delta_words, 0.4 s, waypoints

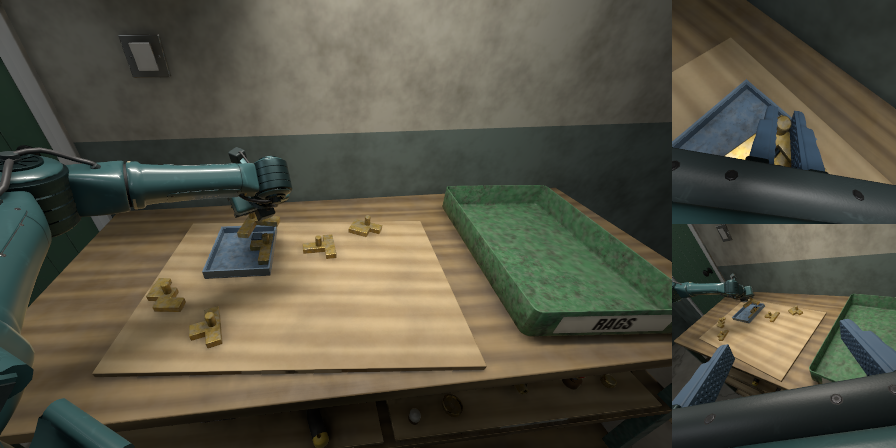R 450 58 173, -61 30 73, 77 4 63, 110. L -200 360 586, -43 66 61, 82 0 57, 14. Base. Head 23 35. Camera 468, 0 57 82, 100 0 0

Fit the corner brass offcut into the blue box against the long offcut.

R right 0 L left 20 down 6 away 18 ccw 10 close 14 B500500500 E499500
